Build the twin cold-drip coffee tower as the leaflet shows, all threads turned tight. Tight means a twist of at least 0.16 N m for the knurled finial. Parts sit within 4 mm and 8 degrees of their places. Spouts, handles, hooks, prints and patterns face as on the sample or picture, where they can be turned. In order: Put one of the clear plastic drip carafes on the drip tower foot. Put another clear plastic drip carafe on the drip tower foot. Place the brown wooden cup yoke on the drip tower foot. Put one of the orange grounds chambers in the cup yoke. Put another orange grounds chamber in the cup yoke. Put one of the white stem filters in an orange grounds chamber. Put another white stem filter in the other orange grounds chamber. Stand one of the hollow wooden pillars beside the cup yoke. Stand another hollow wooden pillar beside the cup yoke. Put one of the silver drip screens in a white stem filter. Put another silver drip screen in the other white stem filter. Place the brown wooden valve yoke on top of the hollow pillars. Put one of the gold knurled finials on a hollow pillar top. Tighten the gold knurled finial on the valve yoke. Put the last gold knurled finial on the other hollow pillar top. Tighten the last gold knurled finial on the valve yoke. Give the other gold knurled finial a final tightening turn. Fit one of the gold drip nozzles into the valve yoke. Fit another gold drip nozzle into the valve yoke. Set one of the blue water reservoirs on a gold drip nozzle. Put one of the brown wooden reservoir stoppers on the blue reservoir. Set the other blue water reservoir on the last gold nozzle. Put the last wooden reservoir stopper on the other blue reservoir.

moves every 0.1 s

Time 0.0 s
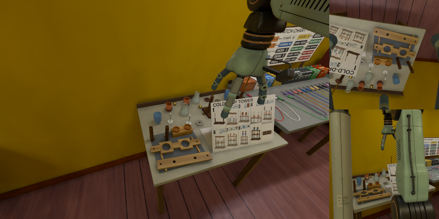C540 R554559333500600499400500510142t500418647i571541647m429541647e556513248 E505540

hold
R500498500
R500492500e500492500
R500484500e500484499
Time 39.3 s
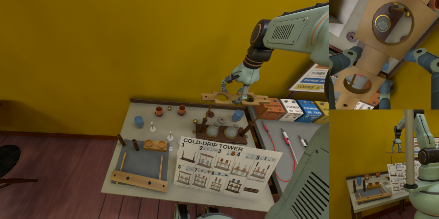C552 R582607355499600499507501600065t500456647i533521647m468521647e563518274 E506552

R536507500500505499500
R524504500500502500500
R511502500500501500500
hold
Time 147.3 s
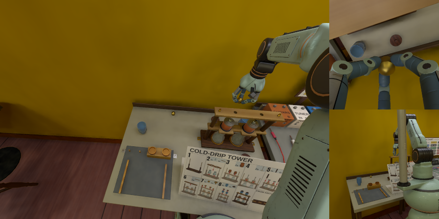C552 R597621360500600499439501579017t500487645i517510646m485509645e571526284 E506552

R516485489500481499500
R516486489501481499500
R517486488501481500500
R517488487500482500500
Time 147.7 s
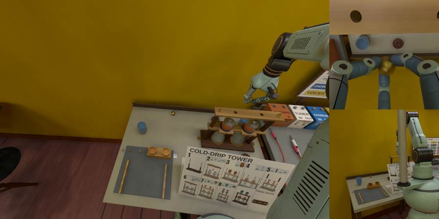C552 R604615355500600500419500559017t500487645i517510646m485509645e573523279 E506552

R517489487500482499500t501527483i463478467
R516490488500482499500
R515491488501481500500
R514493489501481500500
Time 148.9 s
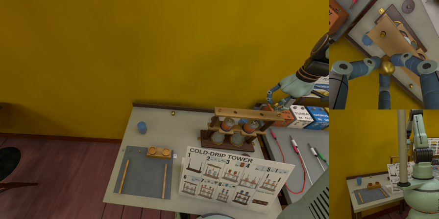C552 R622608341502600504403502478018t500487645i517510646m485509645e576518270 E506552

R509499492500481499500t501526483
R509499492501482499500t501526483i463478466
R510499493501482499500t501526483
R509499493500483499500t501526483
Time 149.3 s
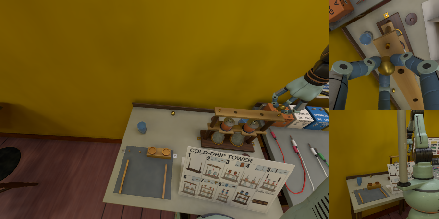C552 R626608338502600505413504451018t500487645i517509646m485509645e576517268 E506552

R508500494500484499500t501526483
R506500495500487499500t501526483i462479466
R504500496500491499500t502526483
R502500498t502526483
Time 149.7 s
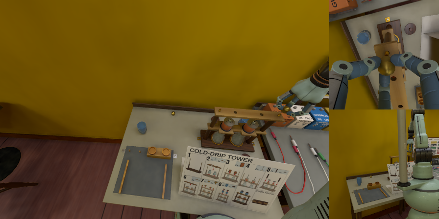C552 R628608336502600506424505435018t500487645i517510646m485509645e577516267 E506552

R501500500500499500500t502526483
Rt502526483
Rt502526483m532483476
Rt502526484
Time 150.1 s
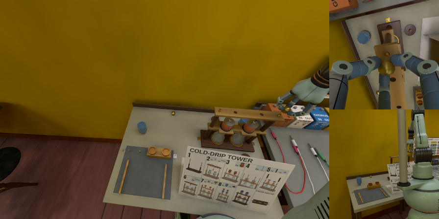C552 R629608336502600506425505434018t500487645i517510646m485509645e577517267 E506552

R500506500t502526484
R500511501500500499500t502526484
R500512501t502526483i462478465
R499509501t502526483
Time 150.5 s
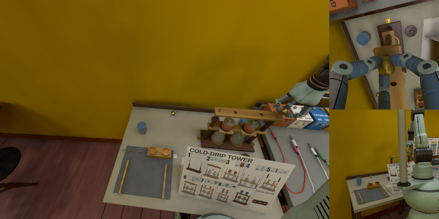C552 R629612336503600506425506434018t500487645i516510646m485509645e578517268 E506552

R500507500t502526483m532484476
R500507500t502526483
R500506500t502526484
R500506500t502526484
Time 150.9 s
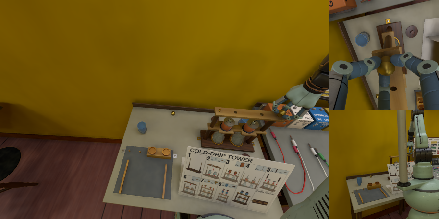C552 R629615336503600506425506434018t500487645i516510646m485509645e578518269 E506552

Rt502526484
R500501500t502526484
Rt502526483i463479466
Rt502526483
Rt501520488i470483477m526488484
Rt500507497i488493494m510495496
Rt500499500i501500500m499500500
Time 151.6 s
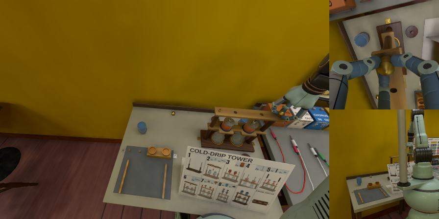C552 R629616336503600506425506434020t500485646i517510646m483509646e578518269 E506552

Rt500497500i502501500m498501500
Rt500495500i504502500m496502500
Rt500488500i508504500m492505500
Rt500488501i509505501m490506501
Rt500492501i504502501m495503501
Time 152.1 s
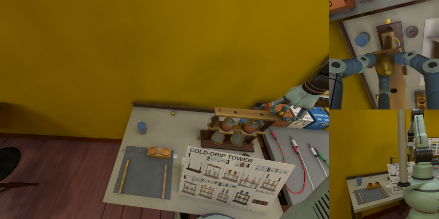C552 R629616336503600506425506434037t500475646i524514646m476513646e578518269 E506552

Rm499501501
R500500499498500501500
R499499499496500502500
R499499499496500502500
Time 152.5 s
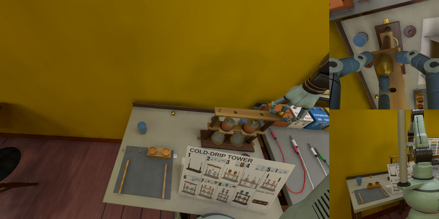C552 R628616336501600503425503434041t500472647i525514647m475514647e579519270 E506552

R499499499497500502500
R499499499
R499499499499500501500
R500500500
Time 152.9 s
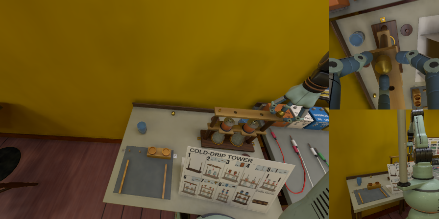C552 R628615335499600500425499434041t500472647i525514647m475514647e580519271 E506552

hold
Rt500505500i496497500m505497500
hold
Rt500506500i496497500m505497500
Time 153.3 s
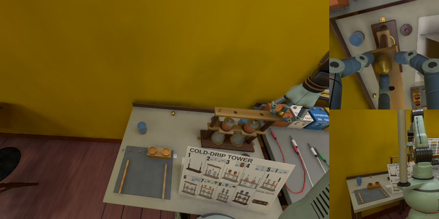C552 R628616335499600500425499434034t500475647i522513647m478513647e580520271 E506552

Rt500506500i495498500m505497500
Rt500505500i495498500m505497500
Rt500505500i495498500m505497500
Rt500501500i495497500m501499500
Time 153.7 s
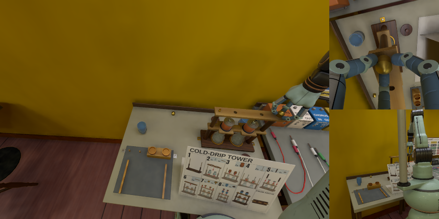C552 R628615335499600500425499434024t500480647i517510647m482510647e580520271 E506552

Ri495497500
Rt500503499i499499499m504498498
Rt500515493i485491491m519489490
R500500500t500525487i474485481m530483480
Rt500525486i473484480m530483479
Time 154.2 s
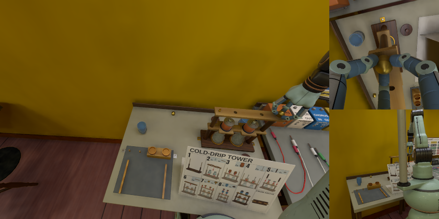C552 R628616335499600500425499434019t500482647i515509646m484509647e580520271 E506552

R500499499500504500500
R500499499500523500500t500526485i470482477m532482476
R500499499500543500500t500529482i467481473m535481472
R500499499500552500500t500531480i464479469m537479468
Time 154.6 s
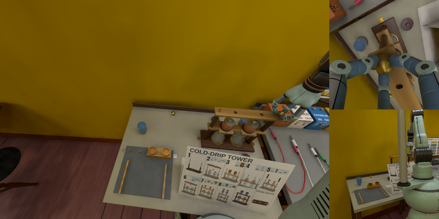C552 R628616335499600500407499462018t500483646i515509646m485508647e580520271 E506552

R500499499499556500500
R500499499499555500500
R500499499500555500500m538480468
R500499499500555500500
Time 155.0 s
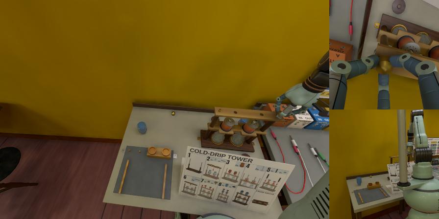C552 R628616335499600500410499543018t500483646i514509646m484508646e580520271 E506552

R500499500500556500500
R500499500500555500500
R500499500500555500500
R500499500500555500500
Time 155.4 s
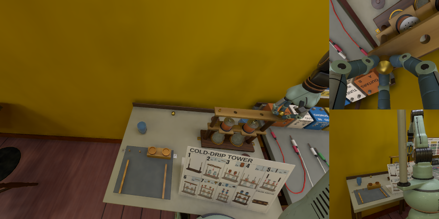C552 R628616335499600500473500596018t500484646i515509646m485509646e580520271 E506552

R500499500500555500500
R500499500500555500500
R500499500500555501500
R500499500500554501500
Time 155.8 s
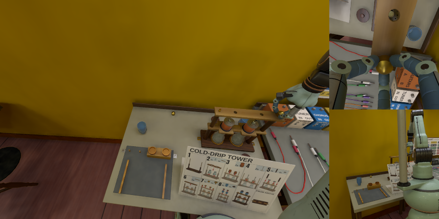C552 R628616335499600500553501585018t500483646i515509646m485508646e580520271 E506552

R500499500500555500500
R500499500500555500500
R500499500500555500500
R500499500500554500500
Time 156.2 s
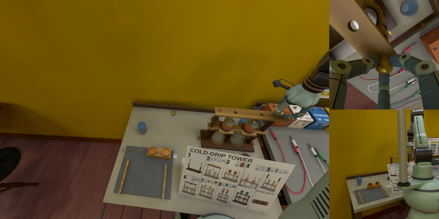C552 R628616335499600500598501518018t500483646i515509646m485508646e580520271 E506552

R500499500500556500500
R501499500500556500500
R501499499500555500500
R501499499500555500500
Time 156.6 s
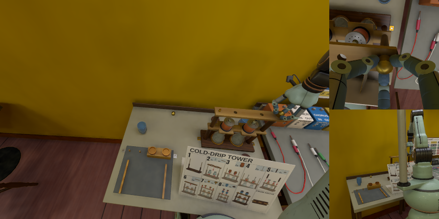C552 R628616335499600500579501439018t500483646i515509646m485508646e580520271 E506552

R500499499500555500500
R500499499500555500500
R501499499500554500500
R501499499500555500500
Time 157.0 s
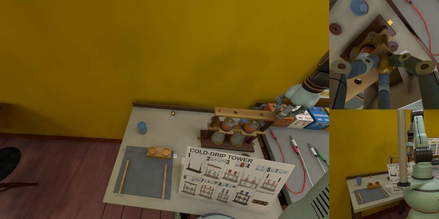C552 R628616335499600500508500400018t500483646i515509646m485508646e580520271 E506552

R500499499500552500500
R500499499500531500500
R500499499500511500500
hold
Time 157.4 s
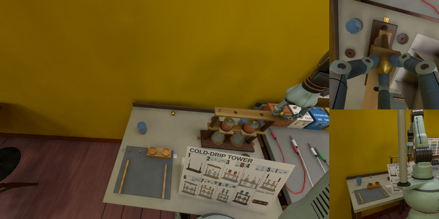C552 R628616335499600500459500409018t500483646i515509646m485508646e580520271 E506552

hold
Rt500524486i471482478m530485478
Rt500509496i489493494m512494494
Rt500499500i501500500m499500500
Rt500497500i502502500m498501500
Rt500496500i504503500m496502500
Rt500494500i506504500m495504500
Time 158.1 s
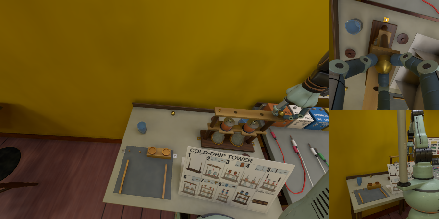C552 R628616335499600500459500409025t500479647i517510646m482509647e580519271 E506552

Rt500494499i505503500m495504499
Rt500497500i503501500m497502500
R500500500500498500500m499501500
R500501500500492500500
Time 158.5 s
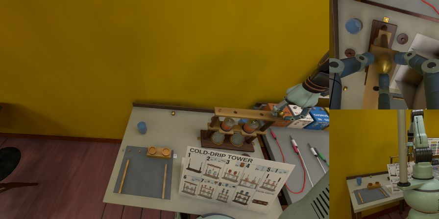C552 R628616335499600500460500408035t500475647i522513646m478513647e580519271 E506552

R500501500500483500500
R500500501500468500500
R500500501500454500500
R500500500500449500500
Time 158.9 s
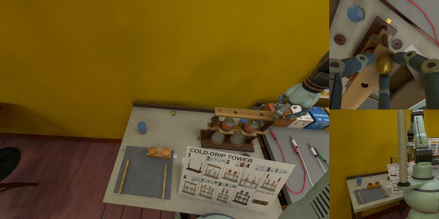C552 R628616335499600500506500400035t500475647i522512646m478513647e580520271 E506552

R500500500500446500500
R500500500500446500500
R500500500500448500500
R500500500500448500500
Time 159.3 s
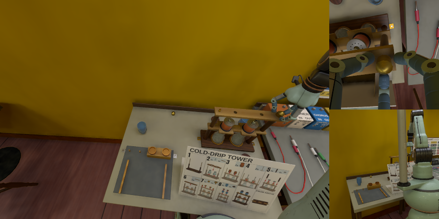C552 R628616335499600500576501435035t500475647i522512646m478513647e580520271 E506552

R500500500500446500500
R500500500500447500500
R500500500500447500500
R500500500500446500500
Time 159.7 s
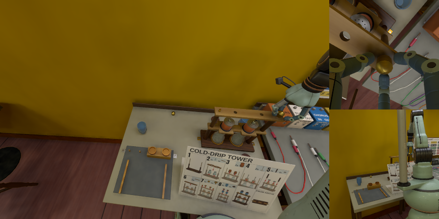C552 R628616335499600499599501511035t500475647i522512646m478513647e580520271 E506552

R500500500500446500500
R500500500500447500500
R500500500500447500500
R500500500500446500500
